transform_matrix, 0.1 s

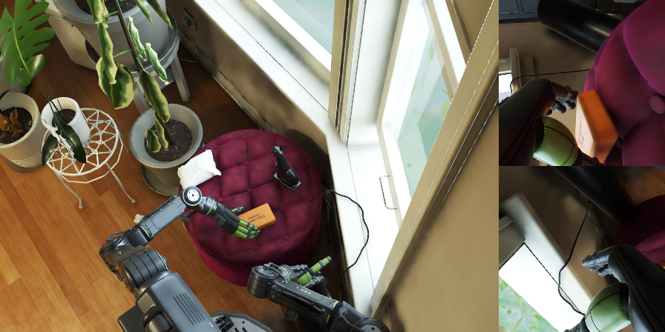R 422 -7 768, 97 -13 -20, -20 2 -98, 96, tips 15 -12 123, 21 105 124, 4 106 125, -12 107 122, -28 104 102. L 389 336 484, 76 -18 -63, 23 97 0, 87, tips 15 2 126, 21 -100 126, 4 -99 125, -13 -100 122, -28 -99 105. Camera 102 -328 2292, 21 41 -89, 80 -60 -9
right matrix: -0.126 -0.201 0.971 0.422 -0.992 0.018 -0.125 -0.007 0.007 -0.979 -0.202 0.768; gripper: 0.096; thumb: 0.015 -0.012 0.123; index: 0.021 0.105 0.124; middle: 0.004 0.106 0.125; ring: -0.012 0.107 0.122; little: -0.028 0.104 0.102
left matrix: -0.611 0.226 0.758 0.389 0.140 0.974 -0.178 0.336 -0.779 -0.002 -0.627 0.484; gripper: 0.087; thumb: 0.015 0.002 0.126; index: 0.021 -0.100 0.126; middle: 0.004 -0.099 0.125; ring: -0.013 -0.100 0.122; little: -0.028 -0.099 0.105

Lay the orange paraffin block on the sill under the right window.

right matrix: -0.127 -0.201 0.971 0.422 -0.992 0.018 -0.126 -0.008 0.007 -0.979 -0.202 0.768; gripper: 0.095; index: 0.021 0.106 0.124
left matrix: -0.611 0.225 0.759 0.394 0.141 0.974 -0.175 0.335 -0.779 0.000 -0.627 0.475; gripper: 0.091; thumb: 0.015 0.006 0.125; index: 0.021 -0.100 0.125; middle: 0.004 -0.100 0.125; ring: -0.013 -0.099 0.122; little: -0.028 -0.100 0.105
